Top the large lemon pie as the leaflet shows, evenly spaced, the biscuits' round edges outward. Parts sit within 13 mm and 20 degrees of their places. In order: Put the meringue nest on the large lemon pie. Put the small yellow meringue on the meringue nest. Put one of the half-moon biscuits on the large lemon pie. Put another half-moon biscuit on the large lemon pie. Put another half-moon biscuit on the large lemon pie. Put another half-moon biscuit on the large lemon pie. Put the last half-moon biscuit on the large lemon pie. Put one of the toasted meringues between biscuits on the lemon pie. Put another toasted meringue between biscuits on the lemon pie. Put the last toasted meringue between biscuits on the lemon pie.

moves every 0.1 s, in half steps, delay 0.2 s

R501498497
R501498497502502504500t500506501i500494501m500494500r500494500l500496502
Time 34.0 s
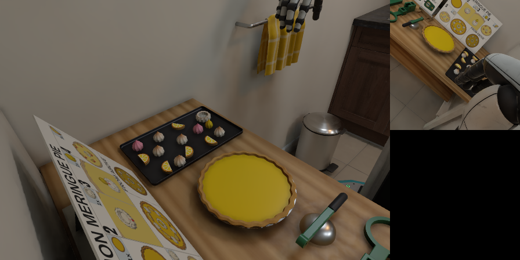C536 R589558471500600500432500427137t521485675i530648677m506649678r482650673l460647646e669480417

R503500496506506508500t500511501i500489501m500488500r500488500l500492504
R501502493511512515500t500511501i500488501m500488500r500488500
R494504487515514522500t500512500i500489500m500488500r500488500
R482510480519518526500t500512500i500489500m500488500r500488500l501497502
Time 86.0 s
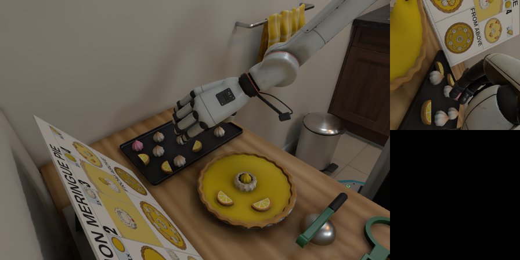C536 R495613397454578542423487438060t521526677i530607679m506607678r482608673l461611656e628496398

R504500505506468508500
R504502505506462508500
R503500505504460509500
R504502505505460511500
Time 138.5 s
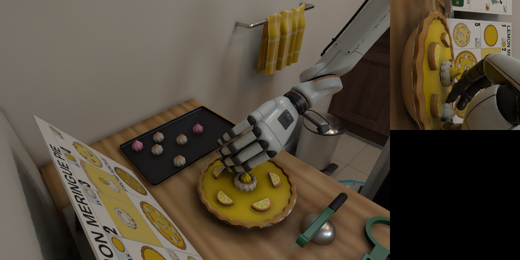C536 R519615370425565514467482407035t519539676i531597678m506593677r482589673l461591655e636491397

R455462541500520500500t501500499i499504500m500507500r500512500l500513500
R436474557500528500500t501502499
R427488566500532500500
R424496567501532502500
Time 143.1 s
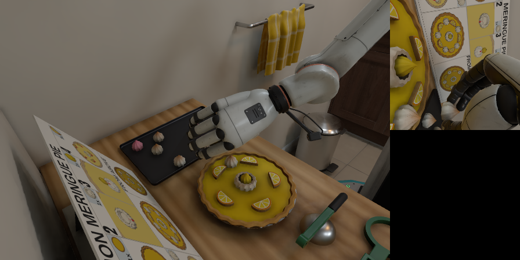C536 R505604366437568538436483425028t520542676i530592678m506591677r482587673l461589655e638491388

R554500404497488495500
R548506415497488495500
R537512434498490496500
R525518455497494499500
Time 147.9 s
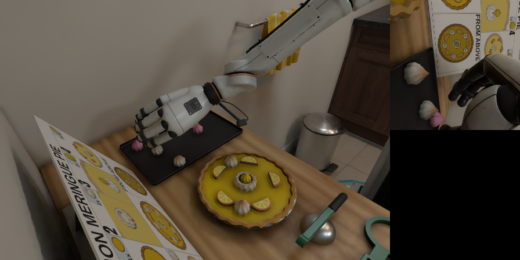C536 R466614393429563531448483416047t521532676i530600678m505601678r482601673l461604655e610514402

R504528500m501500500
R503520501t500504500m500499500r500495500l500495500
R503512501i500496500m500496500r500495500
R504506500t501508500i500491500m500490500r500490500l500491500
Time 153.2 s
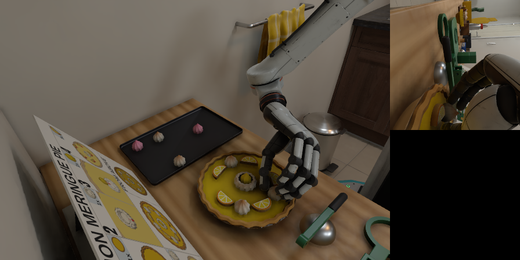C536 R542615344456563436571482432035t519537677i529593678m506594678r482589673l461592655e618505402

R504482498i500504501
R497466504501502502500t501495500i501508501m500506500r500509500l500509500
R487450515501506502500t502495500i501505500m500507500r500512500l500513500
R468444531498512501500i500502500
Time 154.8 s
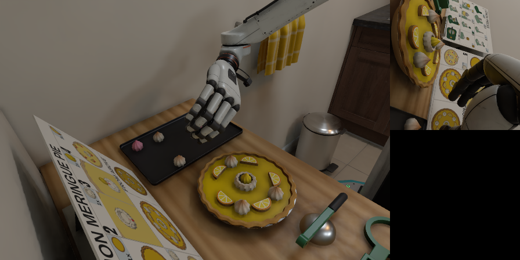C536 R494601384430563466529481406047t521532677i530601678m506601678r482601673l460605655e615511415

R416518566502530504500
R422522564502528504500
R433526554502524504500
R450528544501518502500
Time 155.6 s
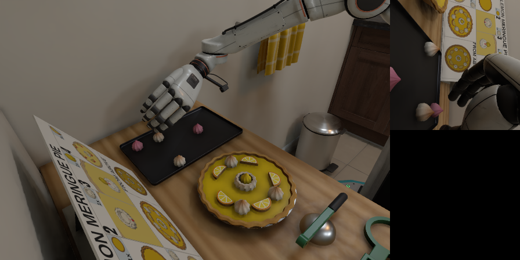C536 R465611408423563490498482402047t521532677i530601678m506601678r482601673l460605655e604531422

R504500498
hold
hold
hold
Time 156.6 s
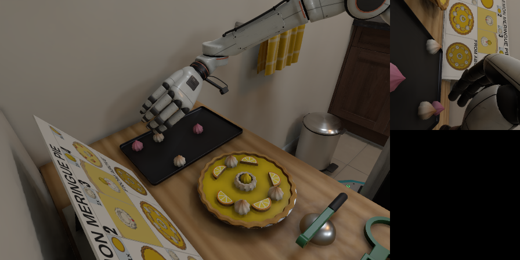C536 R465612409422562491497482402047t521532677i530601678m506601678r482601673l460605655e603531422

R500542500
R501538502500500500500t501503500i500498500m500498500r500498500l500497500
R503532501t501504499i500497499m500499500
R503522501t500502500i500497500m500498500r500498500
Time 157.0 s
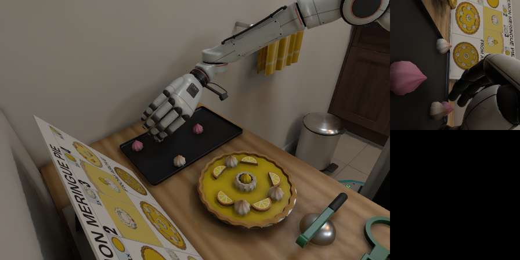C536 R465619408422563491497482402047t521532677i530600678m506601678r482601673l460604655e602534422

R503510501t500506500i500493500m500494500r500493500l501494500
R504506500t501510500i500489500m500488500r500488500l501489500
Rt502510500i500494500m500489500l500489500
Rt502499500m500495500l500495500
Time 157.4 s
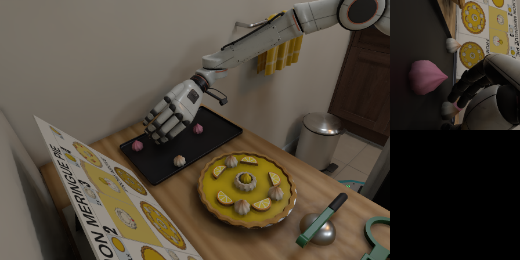C536 R465623409422562491497482402036t519538676i530594678m506596678r482595673l461598655e601538423

R501502497499500498500t503500500i500497499m500501500r500496500l500496500
Rt503503499i500495499m500502500
Ri500496499
Rt503505499m500499499r500499500l500499500
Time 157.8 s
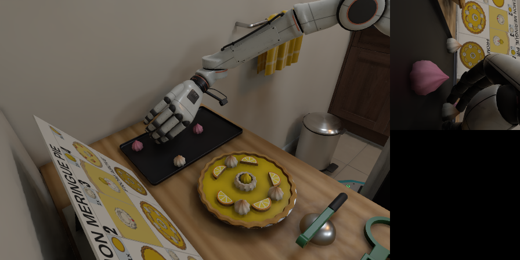C536 R465623409423563491497482402028t519540676i530591678m506589678r482586673l461589655e601538423

R504498498i500496499l500499500
R504494498
R502488499
R504478498t502503499
R512464488500494500500
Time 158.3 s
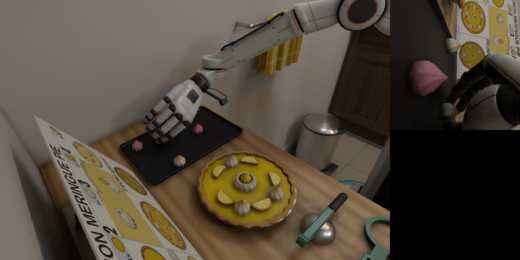C536 R465623409423563491497482402027t520541676i530591678m506588677r482584673l461587655e601537423

R526456475500486500500
R538454455500476500500t500504500m500500501
R551458440500468500500
R558466430502464499500
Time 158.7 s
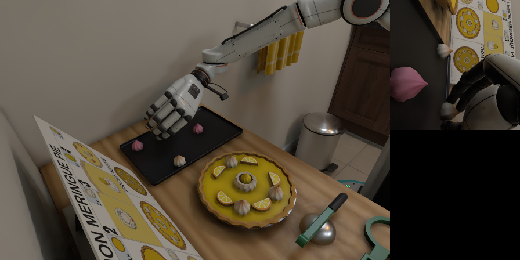C536 R468616404424563486504482402028t521541676i530591678m506588677r482584673l461587655e603532422

R560474425501462497500
R561478422499458498500
R561482422499458498500
R562484422499458498500
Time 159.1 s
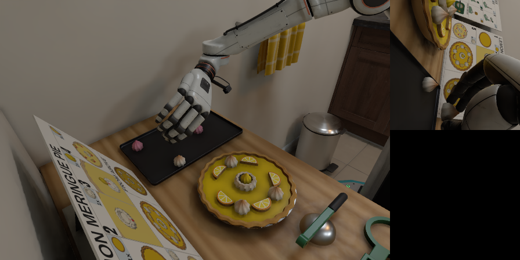C536 R479609390429563469526483405028t520541677i530591678m506588678r482584673l461587655e604528419

R561486420499458498500
R560490421499458498500t500504499
R560496421499460498500
R554500428499462498500
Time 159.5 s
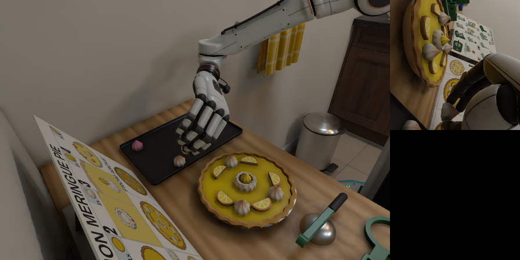C536 R494606370443563447557483419028t520541677i530591678m506588678r482584673l461587655e603528413

R546504438499468498500
R534510455497476499500
R524512471497484499500
R513508485
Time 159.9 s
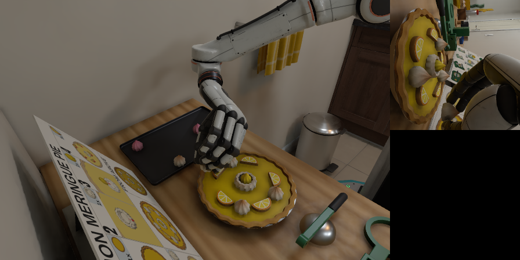C536 R504606357457563436573483434028t520541677i530591678m506588678r482584673l461587655e601530408

hold
hold
R503496501
R503498501
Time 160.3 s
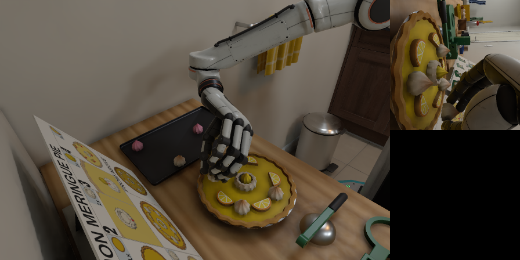C536 R507608352462563432578482440028t520541677i530591678m506588678r482584673l461587655e600533406

R503508501
R503520501
R502526499
R502522499
R502516499
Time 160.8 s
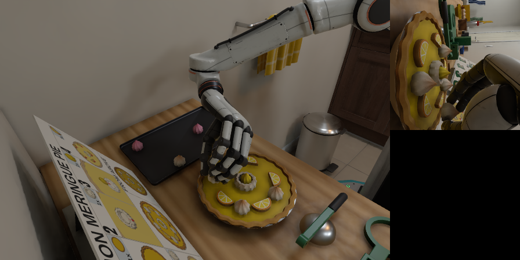C536 R507610352462563432578482440028t520541677i530591678m506588678r482584673l461587655e599534406

R503510501t500503500i500497500
R503506501t500501500i500499500
R503504501t500499500i500501500m500501500
Rt500498500m500502500r500502500l500502500
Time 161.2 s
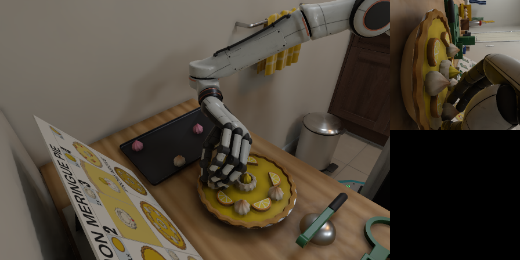C536 R507615352462563432578482440028t520541677i530591679m506588678r482584673l461587655e598537406

Rt500497500i500501499m500503500r500503500l500503500
Rt500496500i500502499m500503500r500504500l500504500
Rt500494500i500503500m500503500r500503500l500503500
Rt501493500i500503500r500502500l500502500
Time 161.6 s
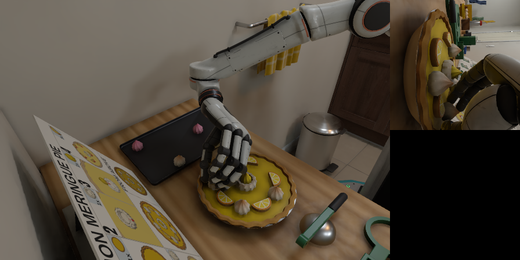C536 R507615352462563432578482440029t519541676i531593679m506590678r482586673l461589655e598537406

Rt501492501
R503496501t501492501
R503486501t501491501
R501476502t501491501i500499500
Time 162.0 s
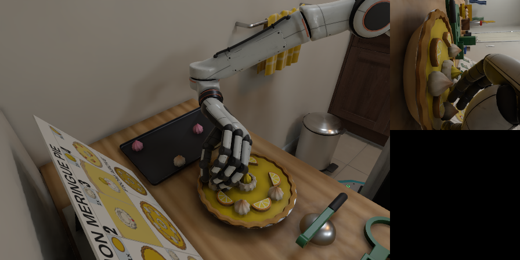C536 R507615352462563432578482440034t519540675i531596678m506593678r482589673l461592655e598537406

R496464506500510500500t500493501
R494458512500522500500t500496501i500504500m500506500r500507500l500507500
R491462518500536500500t501500500m500507500r500512500l500512500
R489476523500546500500t501502500i499504500m500506500
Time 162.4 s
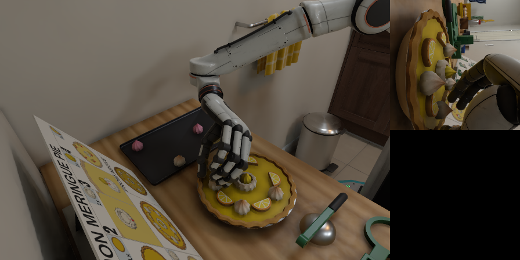C536 R506611353460563433576482438042t520531676i531596678m506593678r482589673l461592655e600534407

R485484525501552502500
R483488526501554502500
R483490526500554500500
R483494524500552500500
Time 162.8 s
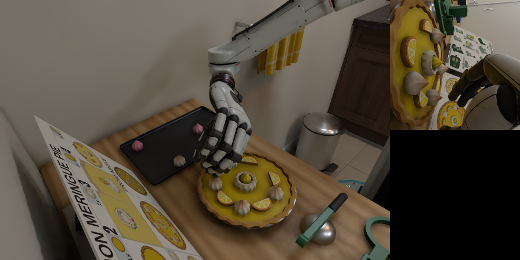C536 R502606358441563449552482417048t521532677i530600678m506600678r482601673l461604655e609517408

R482496522503552501500
R480498523503554501500
R480500523500554500500
R479502521500556500500
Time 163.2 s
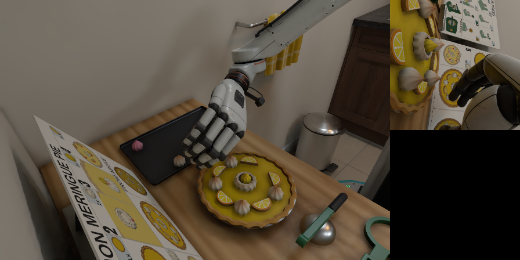C536 R496605365426564477515482403048t521532677i530601678m506601678r482601673l461604655e618505405

R480504518501552502500
R480504518501548502500
R482506518500544500500
R485506514501538502500
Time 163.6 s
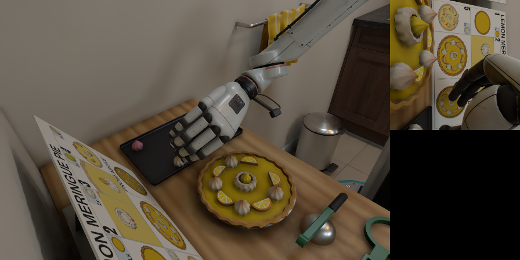C536 R490606372424564508475482405048t521532677i530601678m506601678r482601673l461604655e623500400

R484506512501536502500
R485508510501532502500
R486508509501528502500
R490510507503522501500
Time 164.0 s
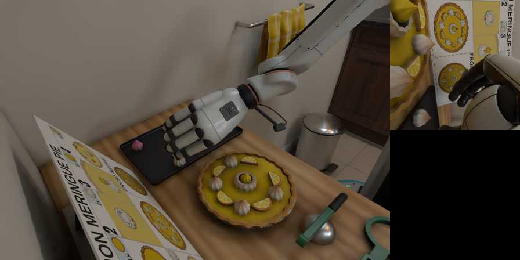C536 R486609377430565530448482417048t521532677i530601678m506601678r482601673l461604655e623500395

R493510503503516501500
R495510503501512502500
hold
hold
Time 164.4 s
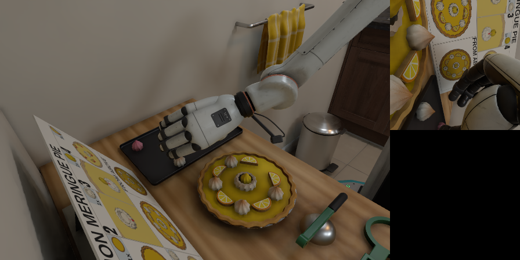C536 R484611380436565542434483427048t521532677i530601678m506601678r482601673l461604655e621502391

R502496499
hold
R502500499
R503512501
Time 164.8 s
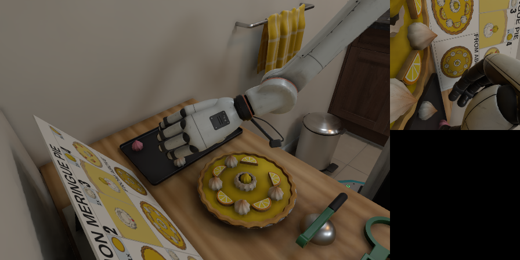C536 R484612380437564544432483428048t521532677i530601678m506601678r482601673l461604655e621503390

R503528501500502500500
R503538501
R502536499t500503500i500498500m500498500r500498500l500498500
R502530499t500505500m500499500
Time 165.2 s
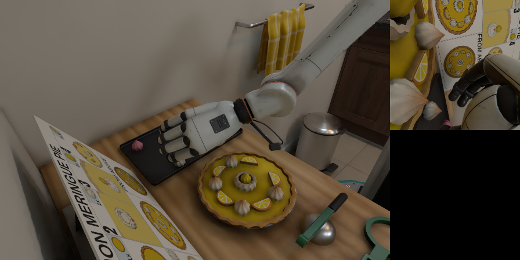C536 R484616380438564544432483429048t521532677i530601678m506601678r482601673l461604655e619505390

R502522499t500503500m500498500
R503512501t500507500i500494500m500494500r500494500l500494500
R503508501t501511500i500489500m500488500r500488500l500489500
R503506501498500501500t502503500i500495500m500496500r500494500l500494500
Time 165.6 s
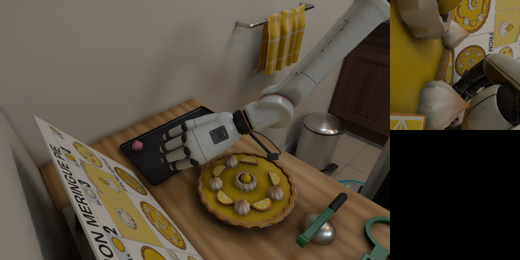C536 R483623380438564545432483429042t520536677i530599678m506599678r482599673l461602655e616508389

Rt503505499i500498499m500499499r500495500l500495500
Rr500498500
Ri500498500m500499500r500497500l500496500
R503500501t504504500i500497500r500498500
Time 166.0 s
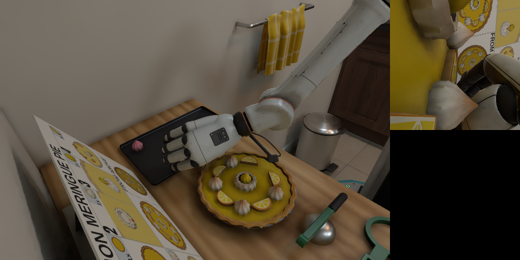C536 R483624380437564545432483429029t518542676i530592678m506592678r482591673l461593655e615509389

R503498501
R503494501r500499500
R503488501i500496499m500499500r500499500
R503478501r500499500l500499500
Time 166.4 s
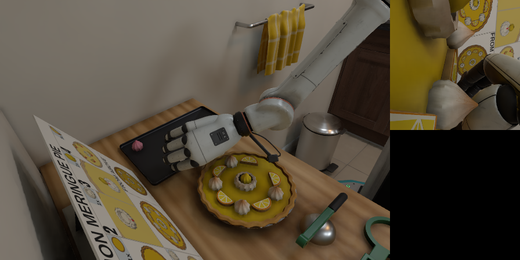C536 R483623380437564545432483429028t518543676i530592678m506591678r482587673l461590655e615509389

R508460498500502500500t501503499
R518442496500506500500t500504499
R536436487499512498500
R552442484496518497500
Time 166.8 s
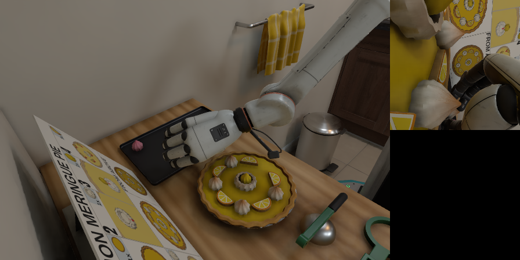C536 R484619380438564545431483429027t521543677i530592678m506590678r482586673l461589655e617506390

R561452480496524497500
R567462479498526496500
R576470477498528496500
R582476477498532496500t500504499
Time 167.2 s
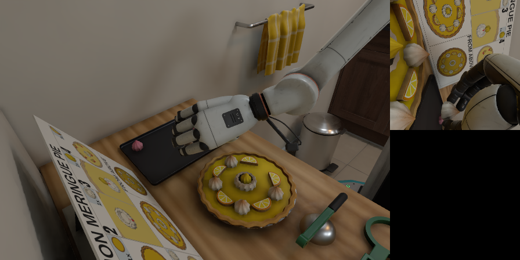C536 R494607377444566550423481439027t520543677i530592678m506590678r482586673l460588655e628497387

R587484474497534495500
R590490475497536495500
R596496474497538495500t500504499
R600502472497538495500
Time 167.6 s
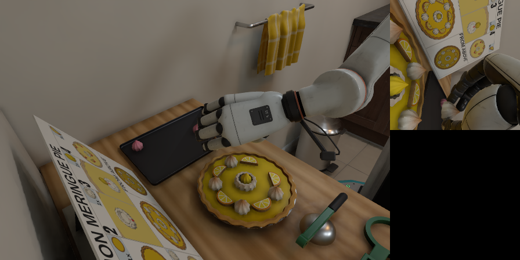C536 R511602372458569559411482458027t520543676i530592678m506590678r482586673l460588655e639491382

R588512476497534495500
R576520479497532495500
R554526488500524496500
R531528492501514497500
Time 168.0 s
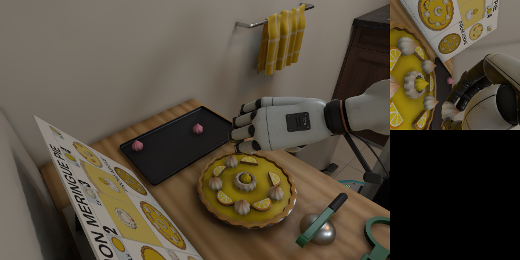C536 R534603366477572566403482485027t519543676i530592678m506590678r482586673l461588655e646490375

R514520498
hold
hold
hold
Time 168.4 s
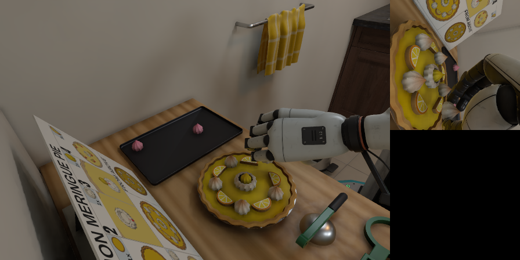C536 R540608365483572567402483494027t519543676i530592678m506590678r482586673l461588655e644491372

hold
R502498504
hold
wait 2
R501512502
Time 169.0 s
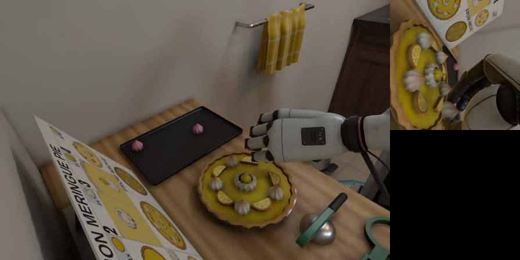C536 R540607365484572568402484494027t519543676i530592678m506590678r482586673l461588655e644491372

R502524504
R502530504
R503526501500502500500
R503520501
R503514501t501502500i500497500
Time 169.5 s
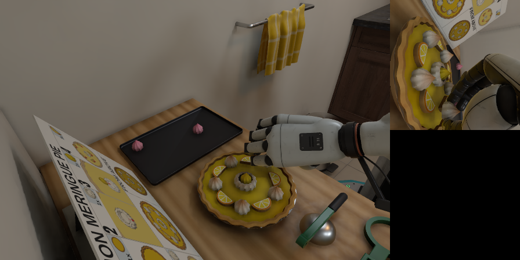C536 R540613365484572568401484494027t519543676i530592678m506590678r482586673l461588655e641494370

R501508502t500501500i500499500
R501506502t500499500i500500499
Rt501497500i500500499m500502500r500502500l500502500
R504502503t501496500i500501499m500503500r500503500l500503500
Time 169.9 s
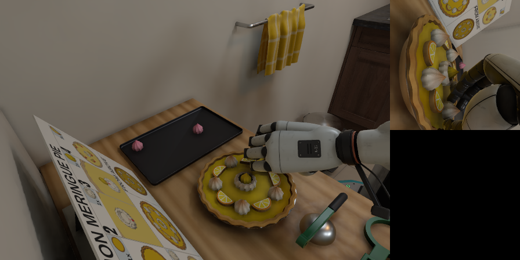C536 R540615365485572568401484495026t518545676i530593679m506590678r482586673l461588655e640495369

Rt501495501i500502500m500504500r500504500l500504500
Rt501493501i500502500r500503500l500503500
Rt502492501i500502500
R504500503t502491501i500501500
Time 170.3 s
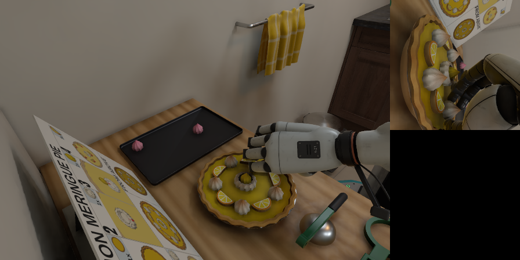C536 R540616365485572568401484495029t518545675i530596678m506593678r482589673l460591655e640495369

R504490503t502490502i500499500
R506478504t503486502i499500500m500502500r500503500l500503500
R509458505t503480502i500506500m500508500r500512500l500513500
R516442506t502485501i500506500r500512500
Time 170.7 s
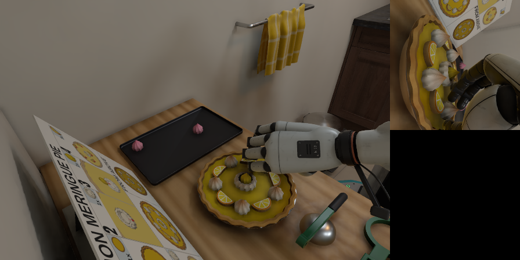C536 R540615365484572568401484495033t519542675i530597678m506594678r482591673l460593655e640494369

R529424510t500498500
R544414514t499505499
R558410519
R563414521
